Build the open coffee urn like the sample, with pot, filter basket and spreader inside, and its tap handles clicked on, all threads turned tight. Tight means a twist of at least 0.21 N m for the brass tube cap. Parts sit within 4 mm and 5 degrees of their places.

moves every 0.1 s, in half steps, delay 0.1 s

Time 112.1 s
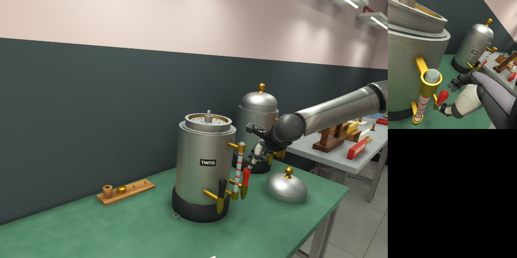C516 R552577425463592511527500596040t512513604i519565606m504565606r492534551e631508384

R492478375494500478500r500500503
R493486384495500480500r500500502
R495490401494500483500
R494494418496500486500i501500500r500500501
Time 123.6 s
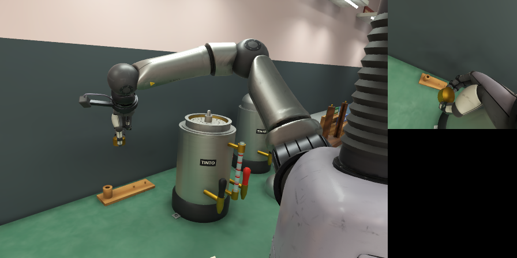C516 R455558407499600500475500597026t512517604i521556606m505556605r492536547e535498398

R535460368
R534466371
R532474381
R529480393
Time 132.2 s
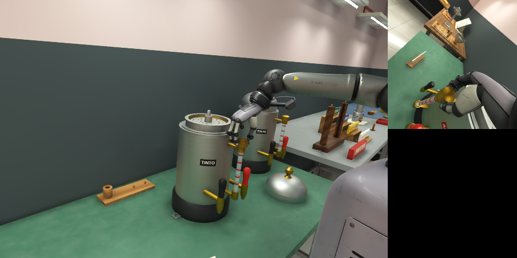C516 R542558420501600499402501478025t512519604i520557606m505556605r492536547e625514391

R498500496503590501500e521442450
R500498496503566501500e504436452
R500498496503538501500
hold
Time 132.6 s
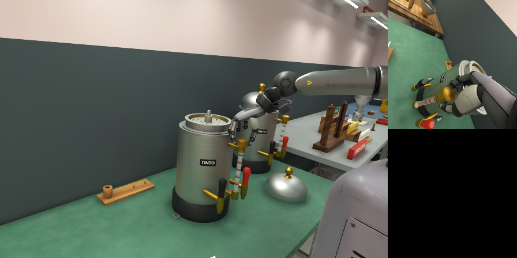C516 R542558420500600499404500527025t512519604i520557606m505556605r492536547e630506383

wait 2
Rt503515496m500494498
Rt502507499i499495499m500497499
Rt500499500i500501500m500501500
Rt500498500i500502500m500502500
Rt500497500i500503500m500503500
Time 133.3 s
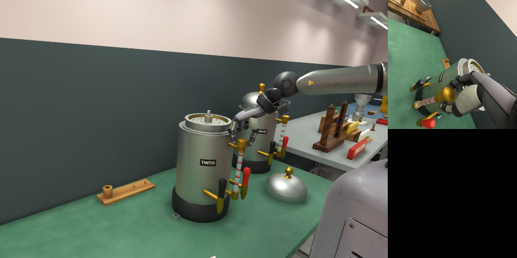C516 R542558420500600500405500530027t512518604i520558606m505557605r492536547e630504381

Rt500497500i500503500m500503500
hold
Rt500501500i500504500m500503500r500499502
Rt501502500i500502499r500498505
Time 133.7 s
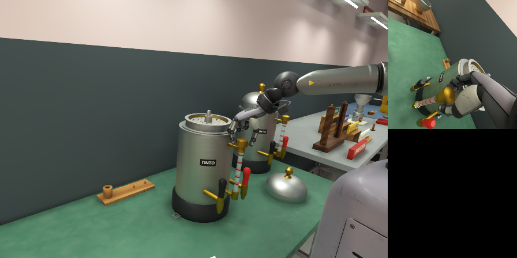C516 R542558420500600500405500530034t512514604i520561606m505561606r492536547e630504381

R499500498r500498506
R499502494i499499500r500499505
R499504494500468500500r500500504
R499502494502424499500i500499500
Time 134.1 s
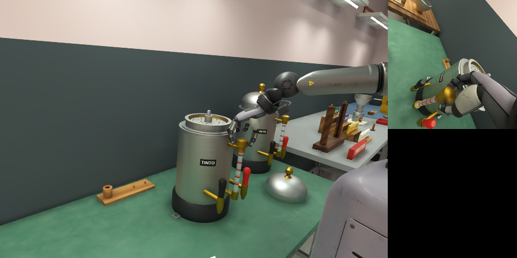C516 R542558419500600500405500530034t513516604i520563606m505562606r492534553e630504381

R502502499499386498500
R503500501500368500500
R500498500498362501500
R498498496499360503500
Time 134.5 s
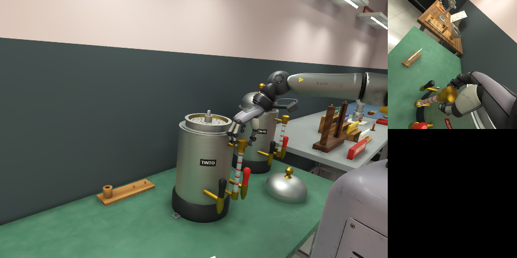C516 R543558419501600500405501469033t513516604i520562605m505563606r492534555e627512389

R498498496499360503500
R499498498498360501500
R499498498500360500500
R499498498500362500500
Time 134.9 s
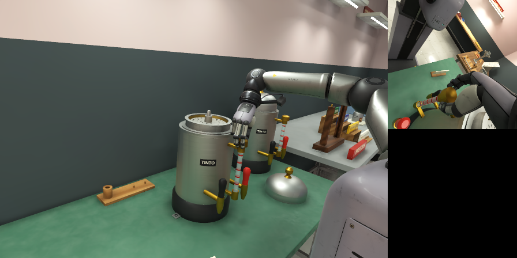C516 R542558419500600500457500410033t513516604i520562605m505563606r492534555e610515396

R499498498500368500500
R499498498499378498500e404470484
R499498498499384498500e408438460
R499496498502382499500e415424447
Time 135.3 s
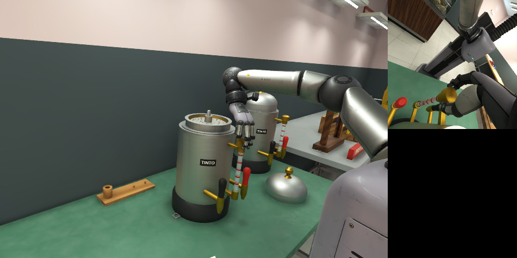C516 R542559419500600500531500405033t513516604i520562605m505563606r492534555e592515398

R499496498500372500500
R500496500500366500500e467452458
R500498500500362500500e484446457
R499498498500362500500e500436449
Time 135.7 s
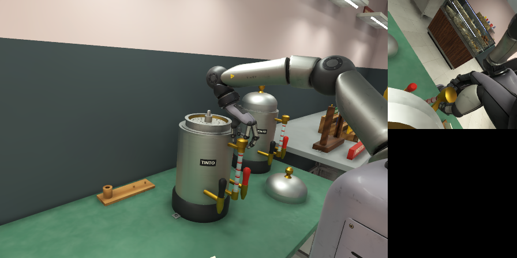C516 R542558420500600500587500450033t513516604i520562605m505563606r492534555e581505390

R498498496500360500500
R498498496499360498500
R499498498499362498500
R499498498500362500500
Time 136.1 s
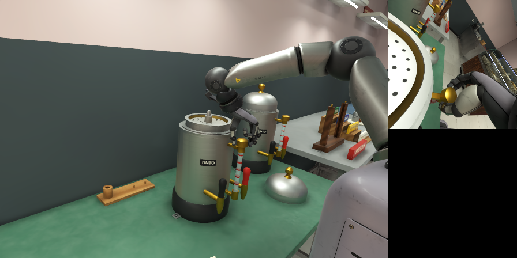C516 R542558420500600500596500529033t513516604i520562605m505563606r492534555e584495383

R498498496500362500500
R497498495500362500500
R497498495500362500500
R497498495500362500500
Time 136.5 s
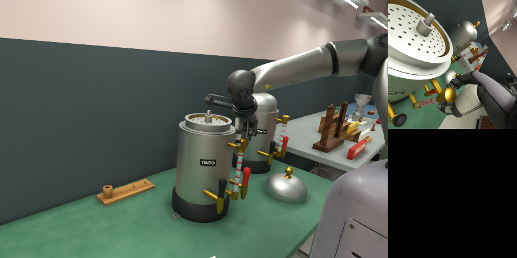C516 R542558420500600500545500589034t513516604i520562605m505563606r492534555e600492382

R498498496500362500500
R500498496500362500500
R500498496500362500500
R500498496502364499500
